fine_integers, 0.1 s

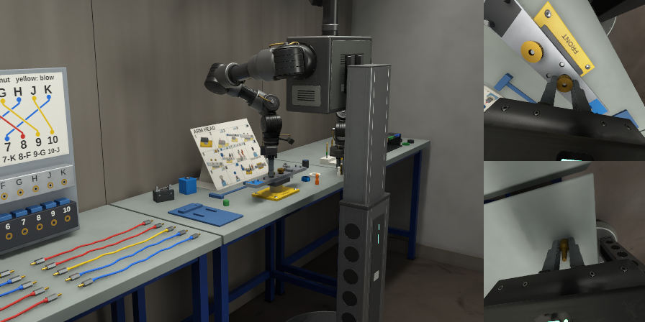R 215 -466 16, 0 0 -100, -100 1 0, 17. L 285 46 103, 0 0 -100, -59 81 0, 27. Base. Camera -866 1745 613, 59 -77 -22, -79 -61 -1
21468,-46596,1561,-22129,22272,-41,1702,28539,4626,10289,9712,-29875,18,2703,0,0,0

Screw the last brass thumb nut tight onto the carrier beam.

21442,-46649,1545,-22123,22265,-34,0,28392,4480,10279,4512,-31085,13,1,-3,1,4
